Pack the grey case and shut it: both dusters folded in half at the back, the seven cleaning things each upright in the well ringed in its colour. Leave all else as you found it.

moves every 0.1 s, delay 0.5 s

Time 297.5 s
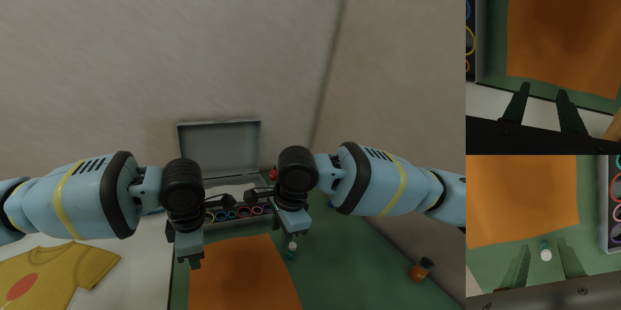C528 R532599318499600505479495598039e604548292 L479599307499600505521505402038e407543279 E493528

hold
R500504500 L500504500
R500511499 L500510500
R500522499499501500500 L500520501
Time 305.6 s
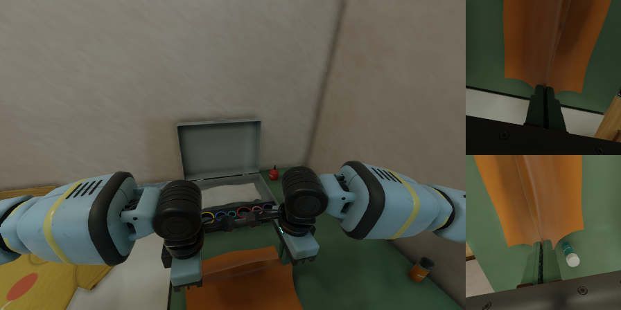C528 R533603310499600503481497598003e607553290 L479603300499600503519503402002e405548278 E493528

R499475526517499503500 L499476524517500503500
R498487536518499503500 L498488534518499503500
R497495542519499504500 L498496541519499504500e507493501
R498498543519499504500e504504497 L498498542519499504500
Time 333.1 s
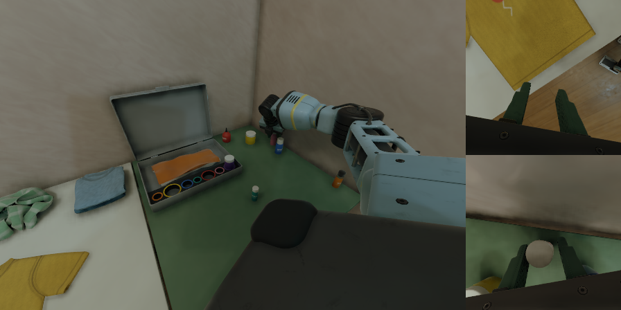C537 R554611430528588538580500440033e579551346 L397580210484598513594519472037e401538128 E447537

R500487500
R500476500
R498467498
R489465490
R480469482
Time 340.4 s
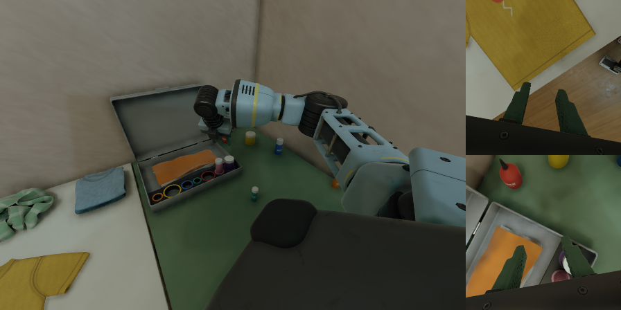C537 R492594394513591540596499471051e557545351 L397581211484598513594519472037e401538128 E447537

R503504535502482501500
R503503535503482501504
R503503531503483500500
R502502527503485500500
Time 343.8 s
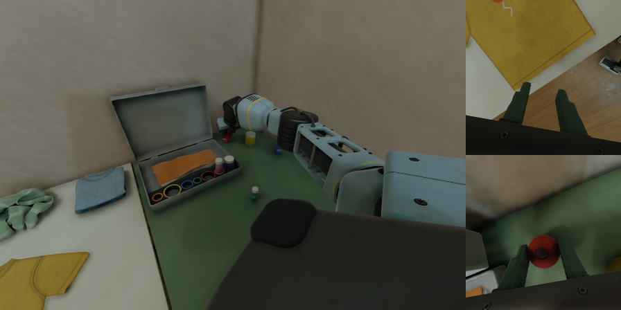C537 R494613439482588544593500538041e544555350 L397581211484598513594519472037e401538128 E447537

R494473471500508499500e526485500
R493482460500511499500
R491488452499514500500
R490493448499515500500
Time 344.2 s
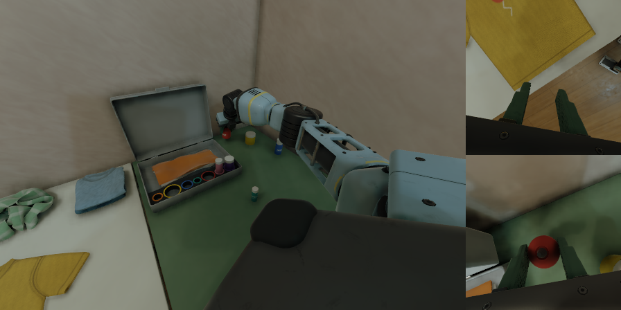C537 R493605438482588544593500538041e546553351 L397581211484598513594519472037e401538128 E447537

R489493447500515500500
R489493446500515500500
R489493447499516500500e496496500
R489493446499516500500e489495501
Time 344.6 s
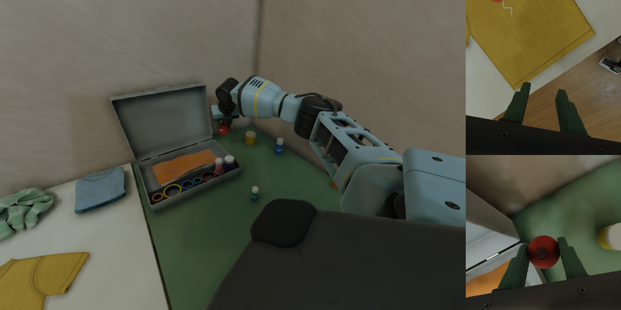C537 R491594425488588546597500526041e555547351 L397581211484598513594519472037e401538128 E447537

R489493446500515500500e487496501
R489496446499515500500e482498501
R490498448499515500500
R491508458499512500500
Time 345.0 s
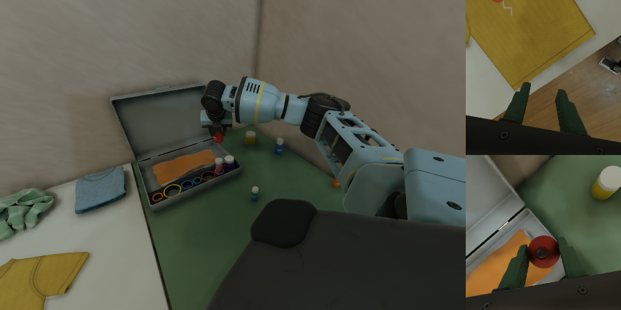C537 R486591402498588547600500503041e559546351 L397581211484598513594519472037e401538128 E447537

R493520471499508500500
R496527485499504500500
R498529494
R500525499
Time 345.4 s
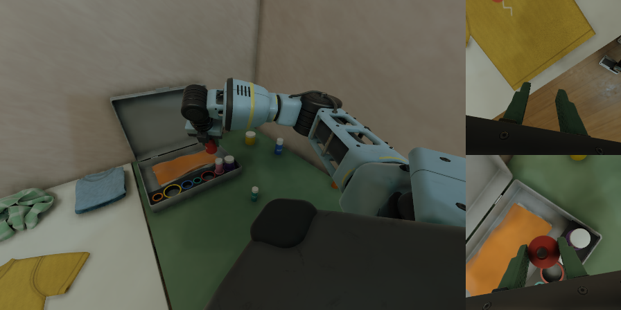C537 R481588379508588546598501481041e554544351 L397581211484598513594519472037e401538128 E447537

R500519500
R499511500
R500505499
Re499497500
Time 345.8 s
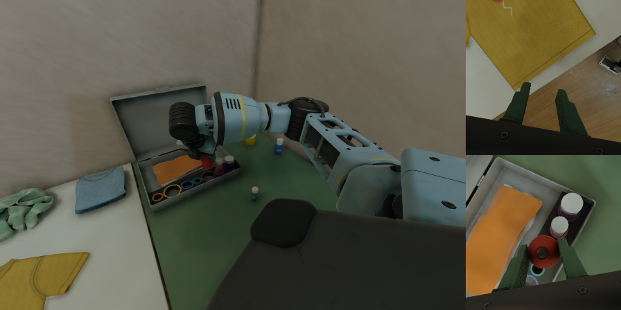C537 R479596368513588545596500471041e548548351 L397581211484598513594519472037e401538128 E447537

hold
hold
hold
R499502500
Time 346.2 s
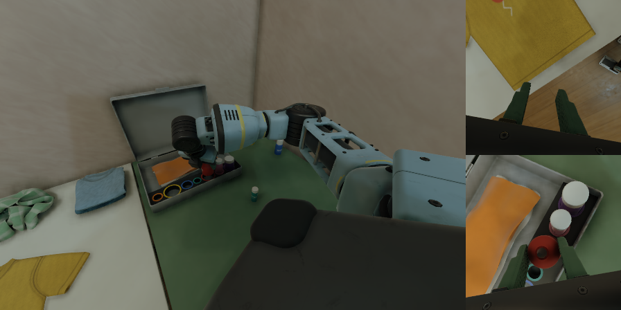C537 R479603368513588545596500471041e548551351 L397581211484598513594519472037e401538128 E447537

R499504500
R499505501
R500505500
R500506500
R500506500
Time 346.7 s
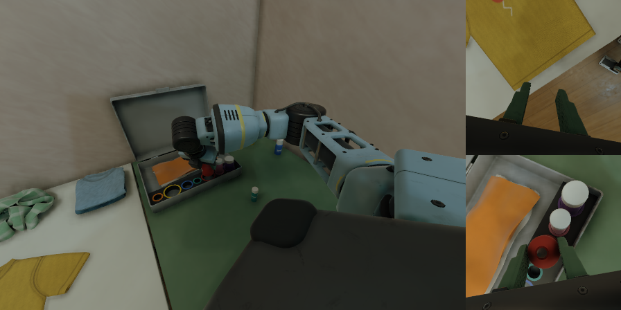C537 R479604368513588545596500471041e548551351 L397582211484598513594519472037e401538128 E447537

R500505500
R500505500
R500506500
R500506500
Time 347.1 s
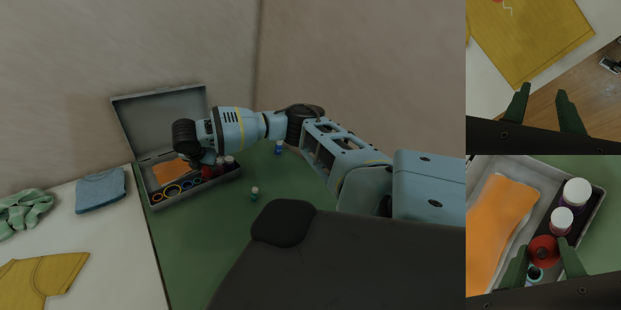C537 R479606368513589545596500471041e547552351 L397582211484598513594519472037e401538128 E447537

R500505500
R499505500
R500506500
R500506500
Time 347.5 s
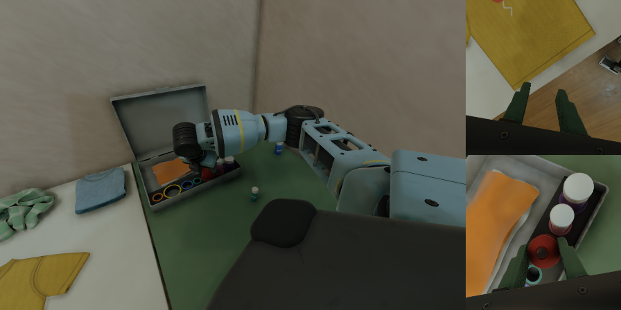C537 R479608368513588545596500471041e547553351 L397582211484598513594519472037e401538128 E447537

R500506500
R500506500
R500504500
R500500500
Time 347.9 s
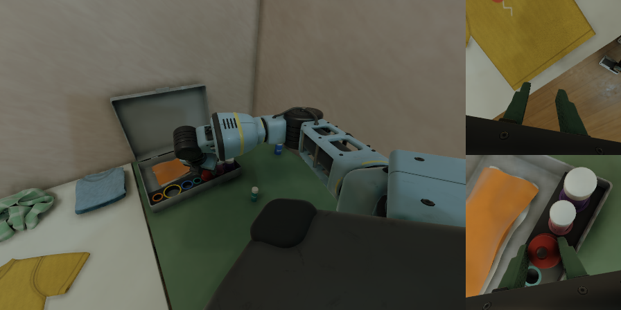C537 R479611368513588545596500471041e547554351 L397582211484598513594519472037e401538128 E447537

hold
hold
hold
hold
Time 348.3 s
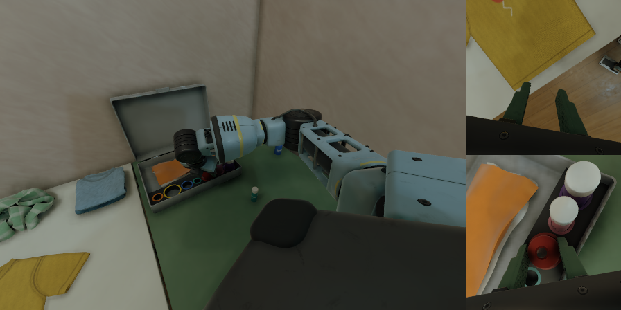C537 R479613368513588545596500471041e547555351 L397582211484598513594519472037e401538128 E447537

hold
R500500500500500500510
hold
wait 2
R500497500
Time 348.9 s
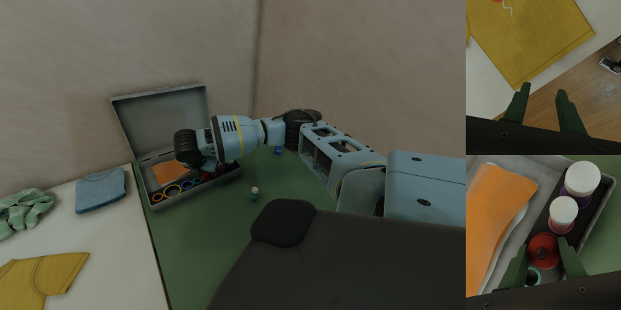C537 R479613368513588545596500471041e547555351 L397582211484598513594519472037e401538128 E447537

R500492500
R500483500
R501473500
R502465499
R505461497500501500500
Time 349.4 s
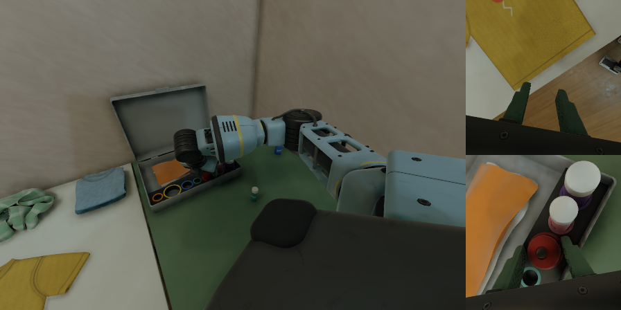C537 R479613368513588545596500471051e547555351 L397582211484598513594519472037e401538128 E447537

R514470491498504501500
R529486483496508502500e524492500
R540499476494510503497e536496499
R544505473493510504500e540500496
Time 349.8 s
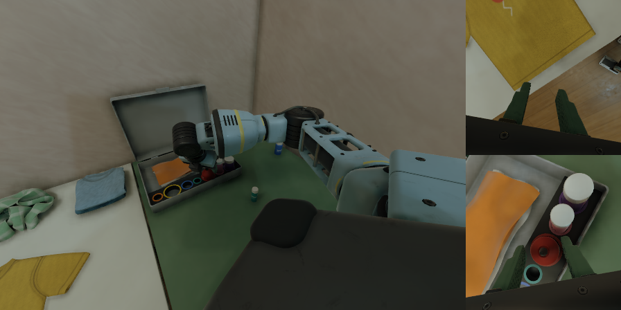C537 R479606368513589545596500471051e547552351 L397582211484598513594519472037e401538128 E447537

R544507472493511503500e540501494
R544507472493512503500e540497491
R543508473493511502500
R539507476494510502500
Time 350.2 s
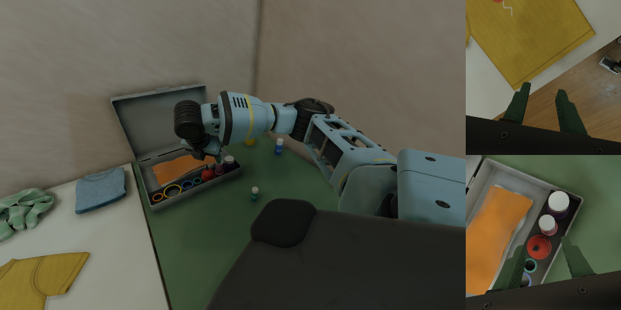C537 R485594364514590541594501465051e553548351 L397582211484598513594519472037e401539128 E447537

R532506480495508501497
R522504486496506501500
R512502492
R505501497499502500500
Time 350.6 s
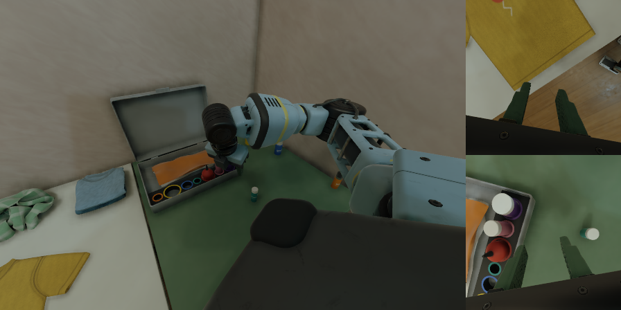C537 R504596352515594530587502451048e571548349 L397582211484598513594519472037e401539128 E447537

hold
hold
hold
hold
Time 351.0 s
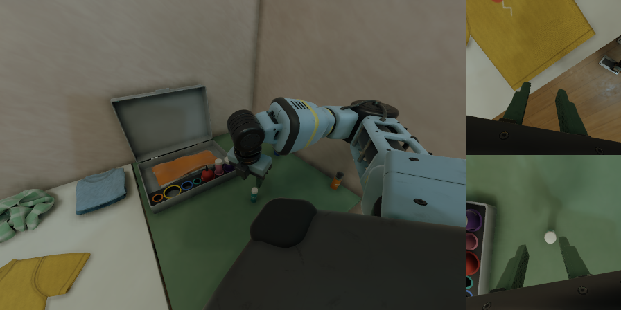C537 R518598343516596522580501440045e584547344 L397582211484598513594519472037e401539128 E447537

R501507501
R501515501500499500500
R502525502
R503531503
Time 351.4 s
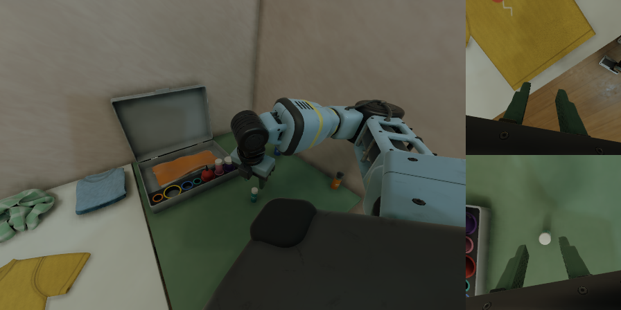C537 R519599342516597521579500439045e586547344 L397582211484598513594519472037e401539128 E447537

R503528503
R503519502
R501509501
R500503500
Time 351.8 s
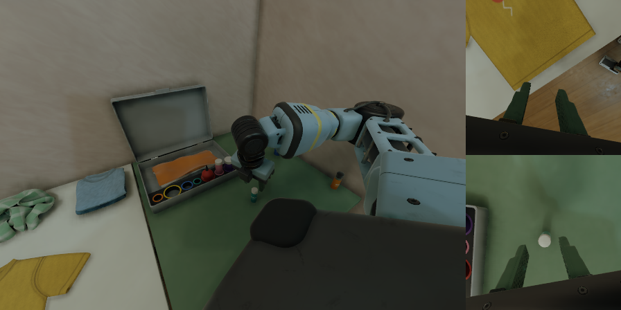C537 R519603342516597521580500440045e586547343 L397582211484598513594519472037e401539128 E447537

hold
hold
R500500500500500500460
R500500500500500500460
